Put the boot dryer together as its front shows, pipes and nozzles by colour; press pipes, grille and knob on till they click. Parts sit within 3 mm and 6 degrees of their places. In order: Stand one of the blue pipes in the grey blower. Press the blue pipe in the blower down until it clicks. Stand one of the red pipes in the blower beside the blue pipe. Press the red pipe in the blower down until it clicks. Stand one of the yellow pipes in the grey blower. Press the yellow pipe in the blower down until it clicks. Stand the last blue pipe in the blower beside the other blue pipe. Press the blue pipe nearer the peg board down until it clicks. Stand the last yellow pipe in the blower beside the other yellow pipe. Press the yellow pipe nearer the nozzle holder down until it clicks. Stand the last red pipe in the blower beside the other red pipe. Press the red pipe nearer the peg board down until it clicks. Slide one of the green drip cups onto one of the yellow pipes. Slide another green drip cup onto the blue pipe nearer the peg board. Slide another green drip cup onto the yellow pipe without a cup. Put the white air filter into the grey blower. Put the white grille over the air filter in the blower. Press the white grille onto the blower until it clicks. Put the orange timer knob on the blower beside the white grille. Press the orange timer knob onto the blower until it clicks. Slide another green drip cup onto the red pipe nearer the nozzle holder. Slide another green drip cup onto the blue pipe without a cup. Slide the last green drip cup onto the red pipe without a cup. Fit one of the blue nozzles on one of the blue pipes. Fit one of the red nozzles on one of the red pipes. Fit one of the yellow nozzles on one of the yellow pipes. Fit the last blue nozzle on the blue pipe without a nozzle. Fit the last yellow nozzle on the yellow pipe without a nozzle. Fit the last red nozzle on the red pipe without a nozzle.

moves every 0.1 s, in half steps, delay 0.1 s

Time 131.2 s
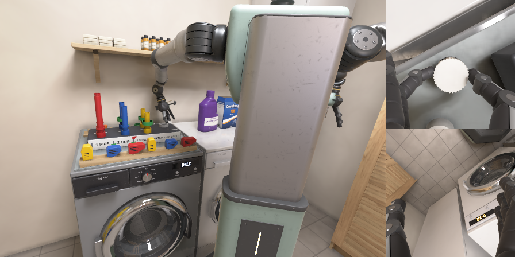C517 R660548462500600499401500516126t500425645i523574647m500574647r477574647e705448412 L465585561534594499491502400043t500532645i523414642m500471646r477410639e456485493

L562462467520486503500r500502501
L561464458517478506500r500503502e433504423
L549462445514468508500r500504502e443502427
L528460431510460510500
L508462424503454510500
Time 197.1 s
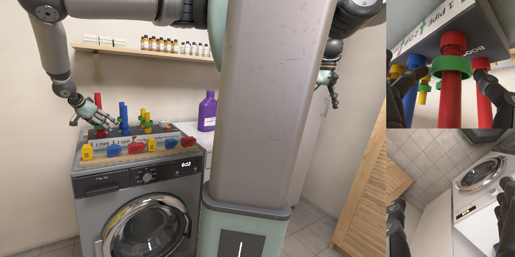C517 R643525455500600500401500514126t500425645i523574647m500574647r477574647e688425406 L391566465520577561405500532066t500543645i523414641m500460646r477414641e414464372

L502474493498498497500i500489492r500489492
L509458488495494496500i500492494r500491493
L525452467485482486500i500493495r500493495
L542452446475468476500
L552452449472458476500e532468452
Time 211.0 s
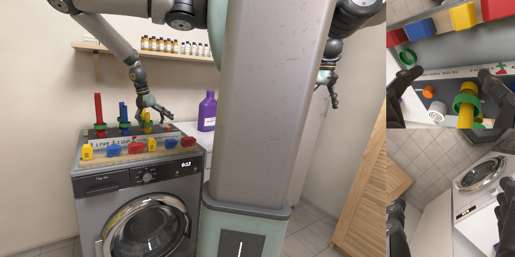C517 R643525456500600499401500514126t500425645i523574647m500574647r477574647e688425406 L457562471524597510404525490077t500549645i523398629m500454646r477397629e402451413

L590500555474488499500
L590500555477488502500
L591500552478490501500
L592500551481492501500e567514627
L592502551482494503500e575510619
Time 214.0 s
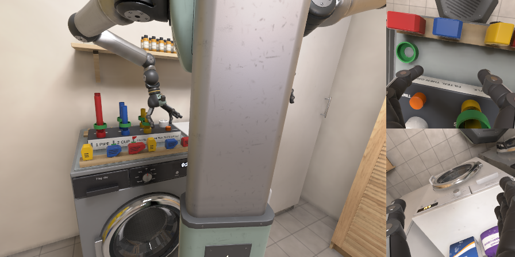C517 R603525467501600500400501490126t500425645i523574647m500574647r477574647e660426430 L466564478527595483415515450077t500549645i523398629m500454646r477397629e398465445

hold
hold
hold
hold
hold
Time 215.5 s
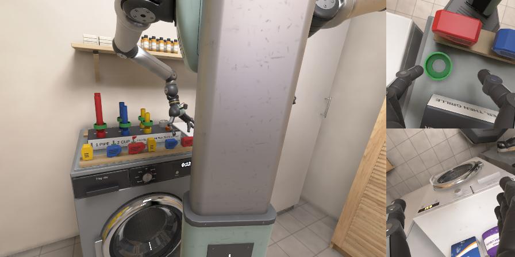C517 R604526468500600500400500490126t500425645i523574647m500574647r477574647e660426430 L492579491531588465422503437077t500549645i523398629m500454646r477397629e426477465

L526530511
L505508502500498500500
hold
hold
hold
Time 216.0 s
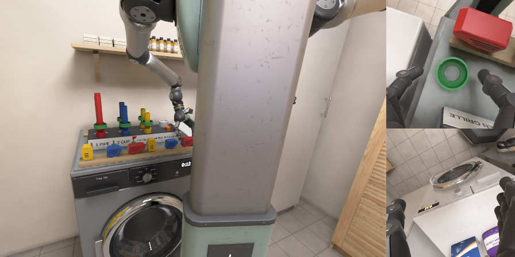C517 R604525467500600500400500490126t500425645i523574647m500574647r477574647e660426430 L497584493532587462424500435077t500549645i523398629m500454646r477397629e438482468

hold
L498500496
hold
hold
hold
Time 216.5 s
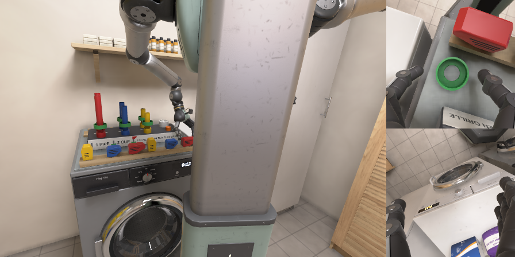C517 R604526468500600500400500491126t500425645i523574647m500574647r477574647e660426430 L497584493532587462424500434077t500549645i523398629m500454646r477397629e438483468

L496512495t500497500m500504500
L496524495t500495500m500505500
L496528495m500505500
L495526498m500505500e514508498
L496522495t500497500m500505500e513506501
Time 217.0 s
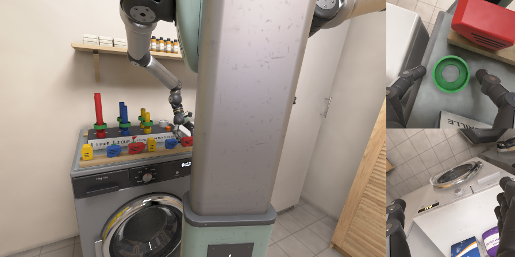C517 R604525468500600500400500490126t500425645i523574647m500574647r477574647e660426430 L497589493533587462424500434069t500545645i523398629m500458646r477397629e439485468

L497516497t500496500m500505500
L498512496t500495500m500505500
L498506496t500495500m500505500
Lt500495500m500505500
Lt500495500
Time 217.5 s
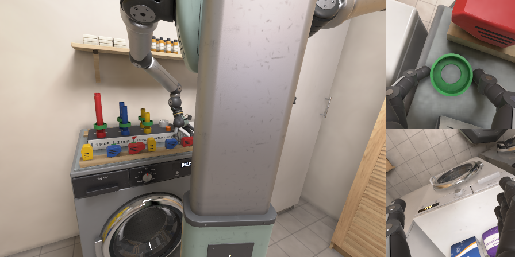C517 R604525468500600500400500490126t500425645i523574647m500574647r477574647e660426430 L497593493533587462424500434058t500540645i523398629m500464646r477397629e442486468

L496502495500500500500t500495500m500505500
Lt500495500
Lt500495500
Lt500498500m500503500
L498498496t500493499i500503503m500511499r500503503
L498492496t500488497i500506505m500519496r500506505
L498480496t500486497m500521495r500506505
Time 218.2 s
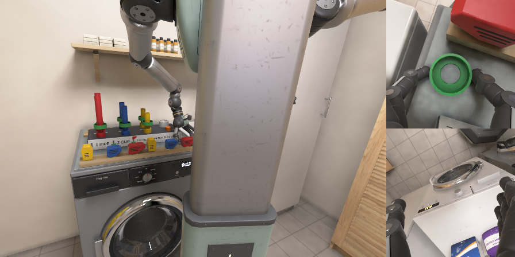C517 R604526468500600500400500490126t500425645i523574647m500574647r477574647e660426430 L496593493533587462424500434054t500537645i523398630m500465647r477398629e441486468

L495468498500498500500t500485497i500506505m500521495r500506505
L483452496501494502500i500506505r500506505
L468436496501488502500i500507505r500507505
L448426496500480504500r500507505
L437424494500474506500
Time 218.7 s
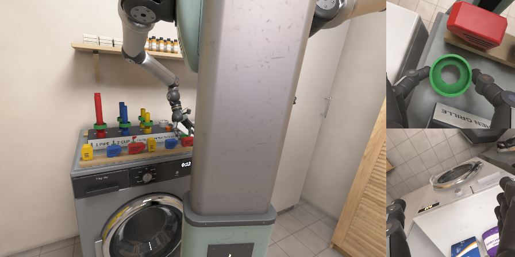C517 R604526468500600500400500490126t500425645i523574647m500574647r477574647e660426430 L493583493533587464428499431052t500536645i523408638m500466646r477407637e432481466

L430422495500472506500i500505503r500505503e415456464
L428426493499470507500e421454457
L425428492499468507500i500505503r500502501
L423430491500468506500i500504502r500502501
L422436489500466506500
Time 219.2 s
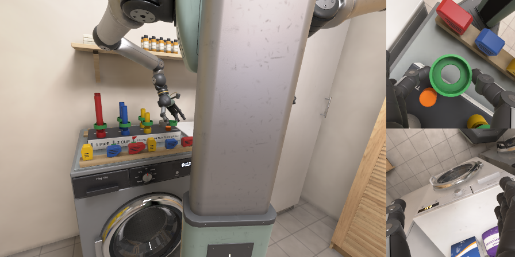C517 R604525468500600500400500490126t500425645i523574647m500574647r477574647e660426430 L474563492536590474449496414052t500536645i523414642m500466646r477414642e408470455

L417438489500464506500i500502501r500503501
L415444488502464504500i500503501r500503501
L413446489503462503500r500503501
L410452488503460503500i500503501r500504502
L410456488503458503500i500503501r500504502
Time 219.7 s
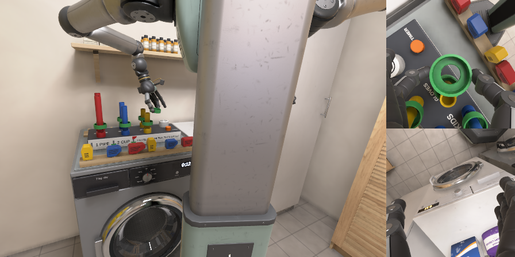C517 R604525468500600500400500490126t500425645i523574647m500574647r477574647e660426430 L452546490538592489481496402052t500536645i523420644m500466646r477418643e390462435

L408460489503458501500
L405462490504458498500e469474420
L404466493504458498500
L405466496506458498500
L406466498505460496500
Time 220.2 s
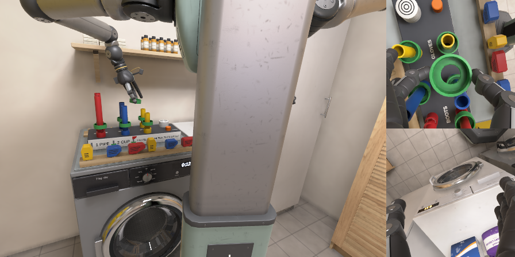C517 R604525468500600500400500490126t500425645i523574647m500574647r477574647e660426430 L426536488538592508521499402052t500536645i523422645m500466646r477422645e380456412

L405466501506460493500
L406466503505460491500
L408466504505462491500
L419472504505468491500
L436480503506474493500
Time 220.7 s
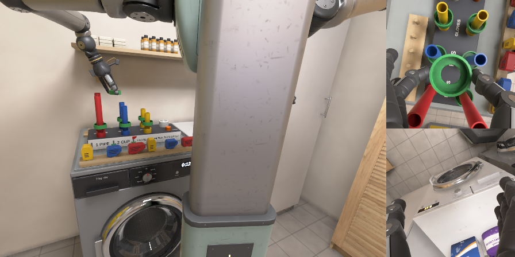C517 R604525467500600500400500490126t500425645i523574647m500574647r477574647e660426430 L400527489538589526556501417052t500536645i523422645m500466646r477422645e378454396

L466490501503486497500
L491496499
hold
hold
hold
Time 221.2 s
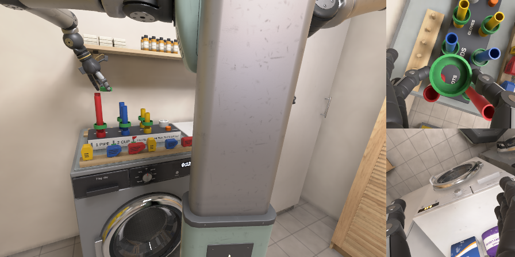C517 R604525468500600500400500490126t500425645i523574647m500574647r477574647e660426430 L391524490538586533565500424052t500536645i523422645m500466646r477422645e378453393

hold
L503498497
L505496496
hold
hold
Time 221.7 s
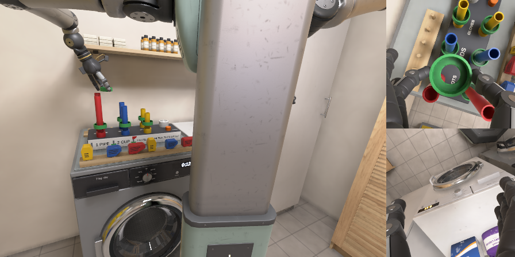C517 R604525468500600500400500490126t500425645i523574647m500574647r477574647e660426430 L391524490538587533565500424052t500536645i523422645m500466646r477422645e378453393

hold
L487500499
L473500498
L468500496501498502500
L471502497
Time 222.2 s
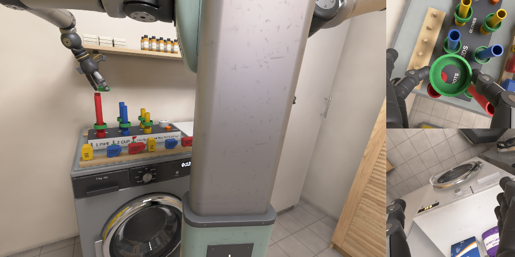C517 R604525468500600500400500490126t500425645i523574647m500574647r477574647e660426430 L388525490538587533565500424052t500536645i523422645m500466646r477422645e378454394

L472502496
L479500496
L483500496499500503500
L486500497
L491500499
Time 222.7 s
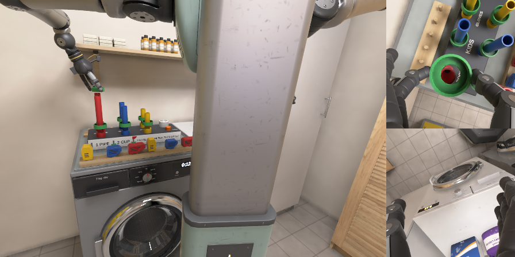C517 R604525468500600500400500490126t500425645i523574647m500574647r477574647e660426430 L381526489536587533566501425052t500536645i523422645m500466646r477422645e378454395

L495500498
L499504498
L501510497
L503516497
L501516497
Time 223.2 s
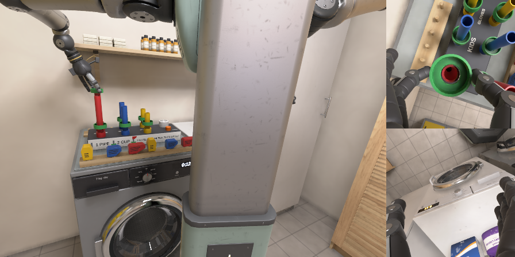C517 R604525468500600500400500490126t500425645i523574647m500574647r477574647e660426430 L379528490536587533566501425052t500536645i523422645m500466646r477422645e378454396

L501508497
hold
hold
L501510497503500497500t500488498m500519495
L501524497506500493500t500489498m500517496
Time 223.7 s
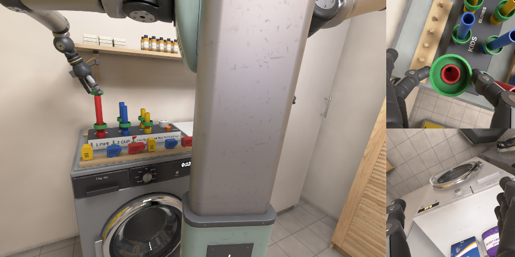C517 R604525468500600500400500490126t500425645i523574647m500574647r477574647e660426430 L379530490537587533566501425052t500536645i523422645m500466646r477422645e378454396

L500532496507500491500t500491499m500515497
L500534496511500489500t500492499m500513498
L500542496513500486500m500512498
L500550496516500482500t500493499m500511498
L500554496518500481500
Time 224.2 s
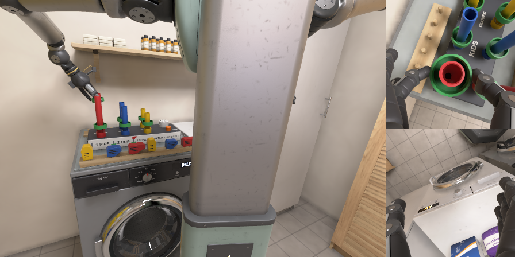C517 R604525468500600500400500490126t500425645i523574647m500574647r477574647e660426430 L379540489546579541566500425052t500536645i523422645m500466646r477422645e378456394

L500558496517500480500i500499500m500510498
L500560496519500479500r500499499
L498560496519498479500i500498499
L501558497515498485500t500494499r500498499
L503552497511500489500i500498499r500498499
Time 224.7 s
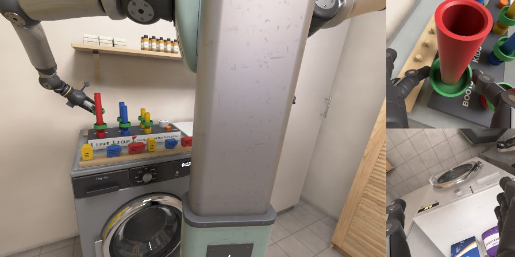C517 R604525468500600500400500490126t500425645i523574647m500574647r477574647e660426430 L379558489560560553566500425053t500536645i523421644m500466646r477421644e379465399

L503540497508500492500r500498499
L503528497
L504520498
L504516498
L504510498
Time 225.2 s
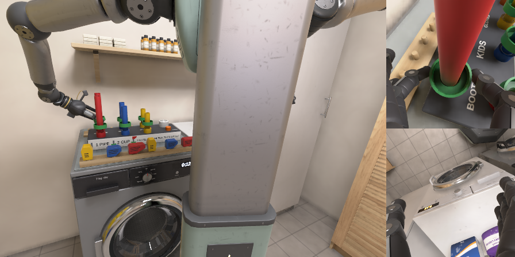C517 R604525468500600500400500490126t500425645i523574647m500574647r477574647e660426430 L379566489562556554566500425052t500536645i523419644m500466646r477419643e380472402

hold
hold
L500498496
Lt500496500i500499500m500507499r500499500
Lt500499500m500503500
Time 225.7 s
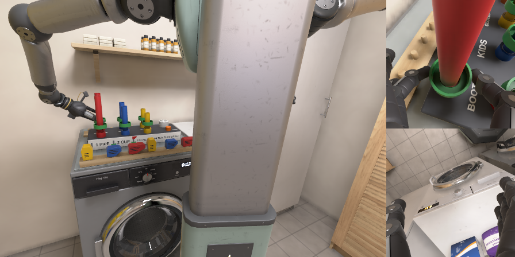C517 R604525468500600500400500491126t500425645i523574647m500574647r477574647e660426430 L379567489562556555566500425053t500536645i523419644m500466646r477419643e381473402

L501498497498498501500t500501500i500501500m500499500r500501500
Li500501500r500501500
L501498497500500500500t500501500
L501498497503502501500t500501500m500499500
Lt500504500m500498500
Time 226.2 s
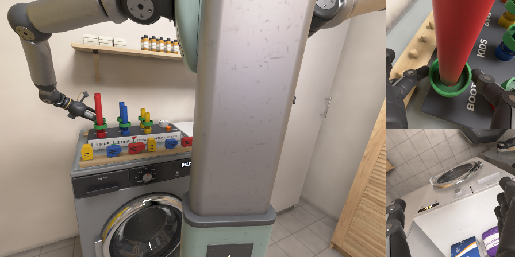C517 R604525468500600500400500490126t500425645i523574647m500574647r477574647e660426430 L379567489562557554566500425056t500537645i523419644m500463647r477419643e381472402

L502496499500500500500t500507500i500493496m500493500r500493496
Li500486492r500488493
L502494499i500484490r500487492
L501490497i500487491m500498500r500489493
L502472499i500491493r500492494e495476498
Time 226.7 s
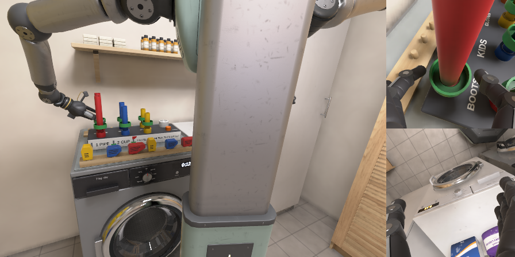C517 R604525468500600500400500490126t500425645i523574647m500574647r477574647e660426430 L379566489562557554566500425069t500544645i523405636m500457647r477408637e380472402

L503450501r500493495
L506422504497502503500i500497497r500494496
L510404504492504508500i500498498r500496497
L519396503491508510500
L527396502491510515500
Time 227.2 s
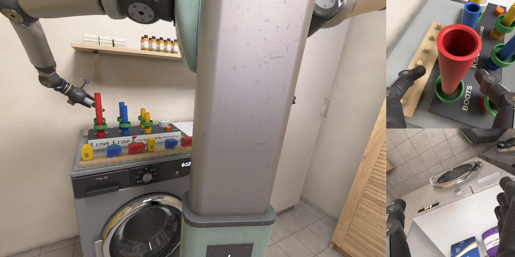C517 R604525467500600500400500491126t500425645i523574647m500574647r477574647e660426430 L380548490560561552565500424069t500544645i523398630m500457647r477398630e378461397

L537398495491512521500r500498498
L547402489494514526500r500497497
L556416479494518533500
L564430471496520536500
L567450463497520538500
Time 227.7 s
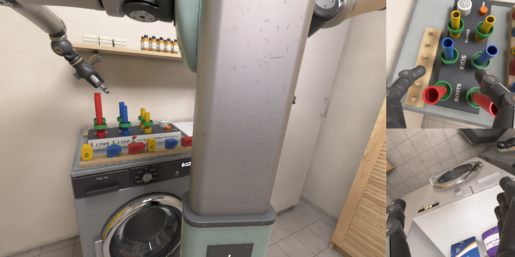C517 R604525468500600500400500490126t500425645i523574647m500574647r477574647e660426430 L392524487549577540553510416070t500544645i523398629m500457647r477400631e378453386

L563470458497520538500
L551492457495518535500
L539508460496514528500r500496497
L521510474498508516500
Lr500498498
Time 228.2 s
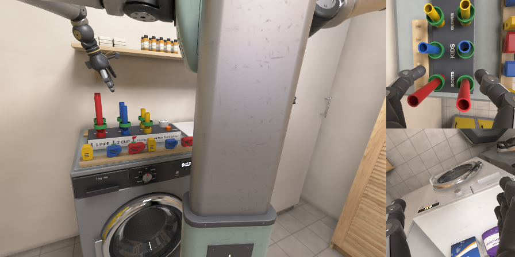C517 R604525468500600500400500490126t500425645i523574647m500574647r477574647e660426430 L405521476527591532535522409070t500544645i523398629m500457647r477398630e378451380

L501500497
hold
hold
hold
B500499504
B501493513
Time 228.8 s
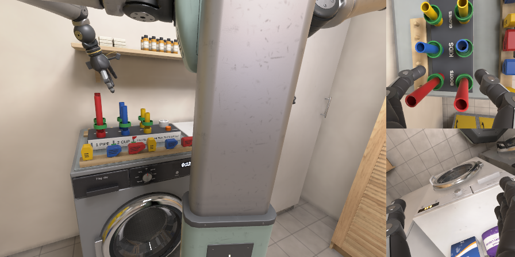C517 R604525468500600500400500490126t500425645i523574647m500574647r477574647e660426430 L405521476527591532534522409070t500544645i523398629m500457647r477397629e378451379

B502485527
B503477541
B504471553
B505466562
B505462570
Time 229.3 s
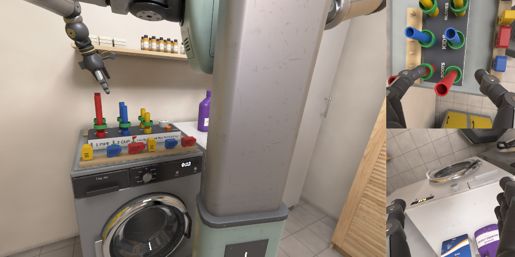C517 R601525481500600500403500476126t500425645i523574647m500574647r477574647e662426455 L403521460522591535547522414070t500544645i523398629m500457647r477397629e393451359

B506460573
B506461572
B506462570
B505466564
B505471555
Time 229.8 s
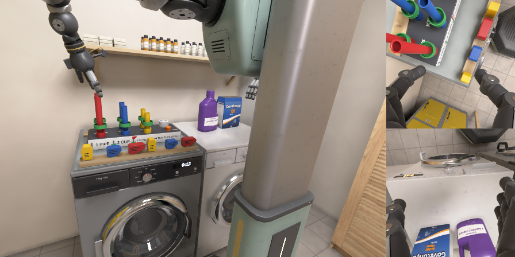C517 R593525502500600500411500454126t500425645i523574647m500574647r477574647e659425489 L405521434513591540567522429070t500544645i523398629m500457647r477397629e417451335

B504476544
B502483531
B500491517
hold
hold
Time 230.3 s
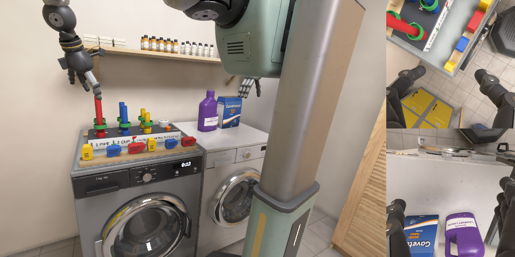C517 R585526514500600499419500441126t500425645i523574647m500574647r477574647e652426510 L410521420507591541576522439070t500544645i523398629m500457647r477397629e436451323

hold
hold
hold
hold
hold
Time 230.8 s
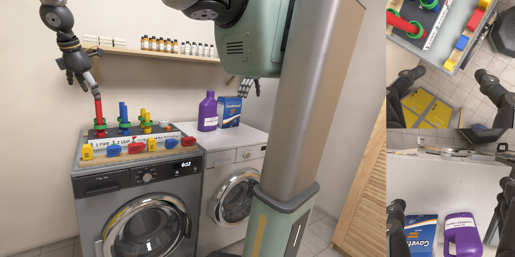C517 R585525513501600500419500441126t500425645i523574647m500574647r477574647e652426510 L409521419507591541576522439070t500544645i523398629m500457647r477397629e436451322

hold
hold
E498500
E483500
E455499
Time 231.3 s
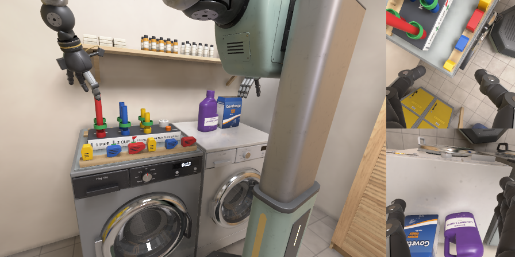C517 R585525514500600500419500441126t500425645i523574647m500574647r477574647e652426510 L409521419507591541576522439070t500544645i523398629m500457647r477397629e436451323

E420497
E390496
E371495
E368495
E379496
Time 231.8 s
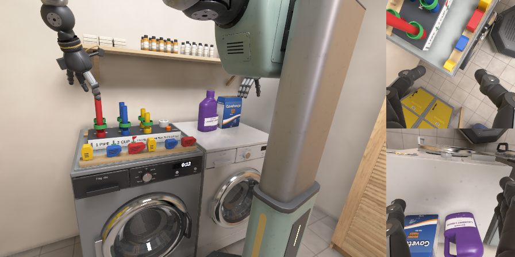C517 R585525514500600500419500441126t500425645i523574647m500574647r477574647e652426510 L410521419507591541576522439070t500544645i523398629m500457647r477397629e436451323

E405497
E440498
hold
hold
hold
